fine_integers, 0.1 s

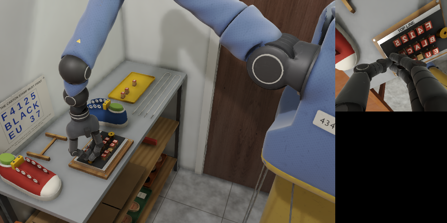R 416 -716 892, 0 0 -100, -95 30 0, 0, tips 0 -8 176, 15 5 178, -15 5 177. Base. Camera 856 -39 1670, -64 -47 -60, -61 80 2
41628,-71588,89189,18555,-25313,-24,0,0,-822,17563,1517,523,17755,-1517,495,17750,0,0,0

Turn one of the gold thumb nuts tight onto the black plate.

41718,-71271,89223,23592,-20694,-35,0,0,-636,17485,1517,382,17692,-1517,451,17736,2,-1,2
